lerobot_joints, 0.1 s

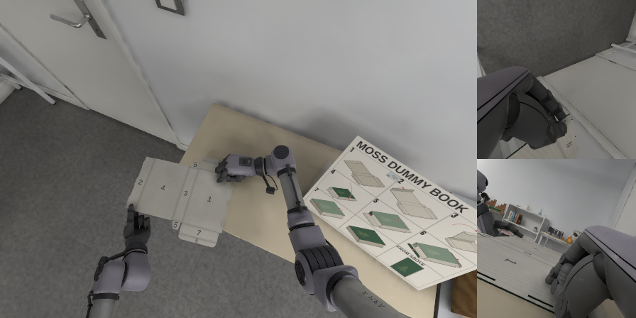R joints 14 -6 71 72 -81 -79, 451 24 9, -7 67 -74, 28 72 63, 0, tips 21 44 80, 20 47 124, 5 44 74, -11 40 66, -27 38 60. L joints -28 20 103 153 20 33, 395 329 0, 99 0 12, -11 -28 95, 0, tips 15 -39 123, 21 -53 125, 5 -50 123, -11 -40 64, -27 -38 57. Torso joints 504. Base. Head -8 69. Camera 216 -8 792, 36 -5 -93, -14 -99 0
{"right_j1.pos": 13.5, "right_j2.pos": -6.3, "right_j3.pos": 71.4, "right_j4.pos": 72.3, "right_j5.pos": -80.5, "right_j6.pos": -78.8, "right_grip.pos": 0, "right_thumb_x.pos": 20.9, "right_thumb_y.pos": 44.1, "right_thumb_z.pos": 80.3, "right_index_x.pos": 20.4, "right_index_y.pos": 47.1, "right_index_z.pos": 124.4, "right_middle_x.pos": 5.0, "right_middle_y.pos": 43.5, "right_middle_z.pos": 74.3, "right_ring_x.pos": -11.3, "right_ring_y.pos": 40.0, "right_ring_z.pos": 66.1, "right_little_x.pos": -27.1, "right_little_y.pos": 37.7, "right_little_z.pos": 59.5, "left_j1.pos": -27.8, "left_j2.pos": 20.1, "left_j3.pos": 103.0, "left_j4.pos": 153.0, "left_j5.pos": 19.7, "left_j6.pos": 33.0, "left_grip.pos": 0, "left_thumb_x.pos": 14.9, "left_thumb_y.pos": -39.1, "left_thumb_z.pos": 123.3, "left_index_x.pos": 20.9, "left_index_y.pos": -52.9, "left_index_z.pos": 125.4, "left_middle_x.pos": 5.0, "left_middle_y.pos": -50.1, "left_middle_z.pos": 123.2, "left_ring_x.pos": -11.4, "left_ring_y.pos": -40.1, "left_ring_z.pos": 63.8, "left_little_x.pos": -27.1, "left_little_y.pos": -37.5, "left_little_z.pos": 56.8, "t1.pos": 504.4, "forward.pos": 0.0, "left.pos": 0.0, "turn_left.pos": 0.0, "pan.pos": -8.0, "tilt.pos": 68.8}

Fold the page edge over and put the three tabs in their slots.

{"right_j1.pos": 13.5, "right_j2.pos": -6.4, "right_j3.pos": 70.7, "right_j4.pos": 72.0, "right_j5.pos": -80.2, "right_j6.pos": -79.5, "right_grip.pos": 0, "right_thumb_x.pos": 20.9, "right_thumb_y.pos": 44.4, "right_thumb_z.pos": 80.3, "right_index_x.pos": 20.4, "right_index_y.pos": 47.1, "right_index_z.pos": 123.4, "right_middle_x.pos": 5.0, "right_middle_y.pos": 43.7, "right_middle_z.pos": 74.3, "right_ring_x.pos": -11.2, "right_ring_y.pos": 40.0, "right_ring_z.pos": 66.1, "right_little_x.pos": -27.0, "right_little_y.pos": 37.6, "right_little_z.pos": 59.9, "left_j1.pos": -28.7, "left_j2.pos": 17.6, "left_j3.pos": 105.3, "left_j4.pos": 138.8, "left_j5.pos": 20.6, "left_j6.pos": 38.4, "left_grip.pos": 0, "left_thumb_x.pos": 16.9, "left_thumb_y.pos": -55.1, "left_thumb_z.pos": 116.9, "left_index_x.pos": 19.9, "left_index_y.pos": -41.1, "left_index_z.pos": 120.5, "left_middle_x.pos": 5.0, "left_middle_y.pos": -44.6, "left_middle_z.pos": 120.4, "left_ring_x.pos": -11.4, "left_ring_y.pos": -40.1, "left_ring_z.pos": 60.8, "left_little_x.pos": -27.1, "left_little_y.pos": -37.5, "left_little_z.pos": 54.8, "t1.pos": 503.9, "forward.pos": -0.1, "left.pos": 0.1, "turn_left.pos": 0.0, "pan.pos": -7.9, "tilt.pos": 68.8}
